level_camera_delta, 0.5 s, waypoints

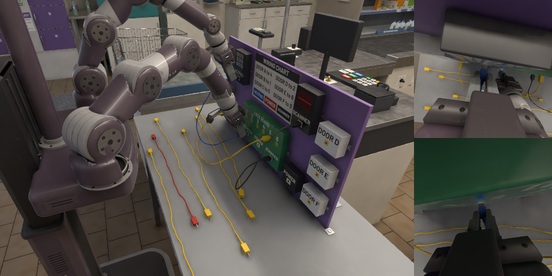R 138 591 940, 39 91 15, 36 0 -93, 16. L 97 385 1042, 39 91 15, 36 1 -93, 16. Base. Camera 1537, 0 55 84, 100 0 0

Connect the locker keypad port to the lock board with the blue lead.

R522499509500500499484 L522499509500500499484 B500500500
